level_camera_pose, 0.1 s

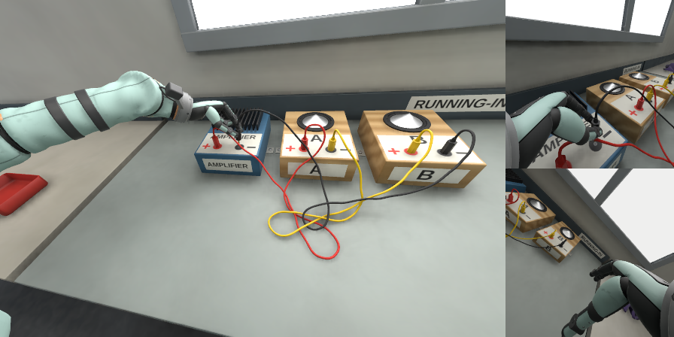R 426 99 38, 0 100 0, 32 0 95, 81, tips 13 -10 103, 18 89 104, 3 90 105. L -68 245 394, 62 71 -32, -46 0 -89, 2, tips 14 -30 105, 13 -51 107, 6 -38 53. Base. Head 20 25. Camera 359, -8 69 72, 99 11 0
R607525259500600500532500595081t500500500i500500500m500500500 L483561349562571468454500411002t500500500i500500500m500500500 B500500500 E500500

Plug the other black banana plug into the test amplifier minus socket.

R606525259500600500532500595081 L483562348563571468454500411000t499491498i502513496
